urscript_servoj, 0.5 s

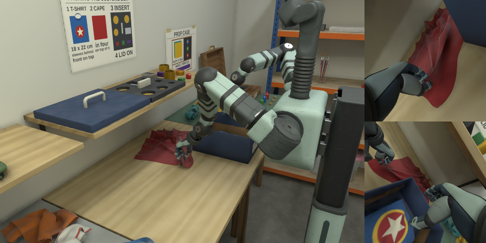R joints 150 54 44 132 53 4 -33, 445 -216 192, 0 0 -100, 97 26 0, 65, tips 13 1 104, 18 78 105, 3 78 105, -11 79 102. L joints 122 -8 39 106 41 18 17, 499 10 35, 0 0 -100, -100 3 0, 0, tips 14 -37 102, 18 -49 104, 3 -49 104, -11 -45 102. Torso joints 688. Base. Camera -39 1008 693, 44 -81 -39, -88 -48 0
servoj([2.6112, 0.9497, 0.7608, 2.3024, 0.9166, 0.0701, -0.5696]) # right
rq_move(50) # right
set_thumb([0.013, 0.001, 0.104]) # right
set_index([0.018, 0.078, 0.105]) # right
set_middle([0.003, 0.078, 0.105]) # right
set_ring([-0.011, 0.079, 0.102]) # right
servoj([2.1245, -0.1332, 0.6838, 1.8505, 0.7130, 0.3100, 0.2920]) # left
rq_move(255) # left
set_thumb([0.014, -0.037, 0.102]) # left
set_index([0.018, -0.049, 0.104]) # left
set_middle([0.003, -0.049, 0.104]) # left
set_ring([-0.011, -0.045, 0.102]) # left
set_torso([0.688])
set_base([0.000, 0.000, 0.0000])

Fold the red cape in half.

servoj([2.6107, 0.9507, 0.7601, 2.3020, 0.9164, 0.0705, -0.5712]) # right
rq_move(49) # right
set_ring([-0.011, 0.078, 0.102]) # right
servoj([2.2119, 0.0612, 0.5859, 2.1005, 0.5900, 0.4471, 0.1466]) # left
set_thumb([0.014, -0.045, 0.099]) # left
set_index([0.017, -0.042, 0.102]) # left
set_middle([0.003, -0.047, 0.103]) # left
set_ring([-0.011, -0.046, 0.102]) # left
